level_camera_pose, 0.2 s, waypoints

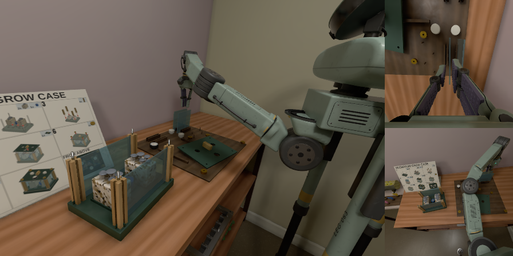R -14 222 1004, 0 100 -1, -84 1 53, 13. Base. Camera 395, 4 34 94, 99 -11 0
R497555501500600499416501553013 B500500500

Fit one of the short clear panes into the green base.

R496558502500600500415500553013
